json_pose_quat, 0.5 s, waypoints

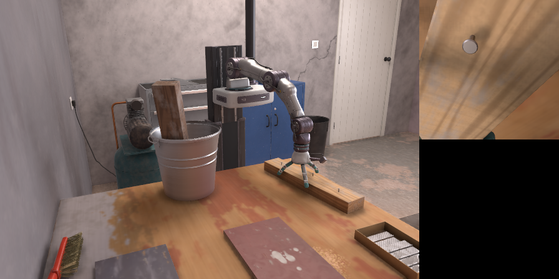R 526 17 25, 3 0 -100, 5 -100 0, 119, tips 0 -92 107, 80 46 108, -79 46 109. Camera 1442 -806 584, -87 40 -30, 43 90 -4
{"arm": {"position": [0.526, 0.017, 0.025], "rotation": [0.000, 1.000, 0.025, 0.017], "gripper": 0.119, "thumb": [0.000, -0.092, 0.107], "index": [0.080, 0.046, 0.108], "middle": [-0.079, 0.046, 0.109]}}

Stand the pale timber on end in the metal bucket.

{"arm": {"position": [0.526, 0.017, 0.017], "rotation": [0.002, 1.000, 0.025, 0.018], "thumb": [0.000, -0.089, 0.109], "index": [0.078, 0.045, 0.109], "middle": [-0.077, 0.045, 0.110]}}
